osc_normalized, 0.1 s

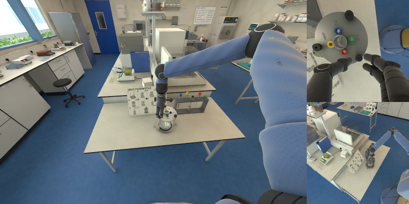R 709 -138 1033, -1 -1 -100, -96 29 0, 29, tips 0 -27 177, 15 25 178, -15 25 178. Base. Camera 142 -14 1641, 76 -9 -65, -12 -99 0

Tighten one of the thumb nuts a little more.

[-0.001, 0.004, -0.055, -0.004, -0.004, 0.011, 0.62, 0.000, 0.000, 0.000, 0.000, 0.000, 0.000, 0.000, 0.000, 0.000, 0.000, 0.000, 0.000]
